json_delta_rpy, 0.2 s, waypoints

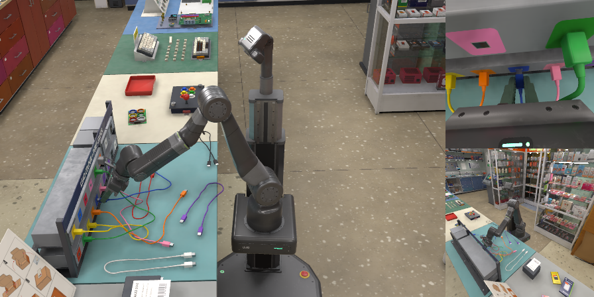R 166 -613 63, 5 -59 -81, -100 -8 0, 15. Base. Camera 1596 -13 1228, -83 -8 -54, -8 100 -3

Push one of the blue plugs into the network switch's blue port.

{"arm": {"position": {"x": 1.3, "y": -9.6, "z": -0.5}, "rotation": {"roll": -0.4, "pitch": -0.2, "yaw": 0.0}, "grip": 0.00}, "base": {"forward": 0.0, "left": 0.2, "turn_left": 0.0}}
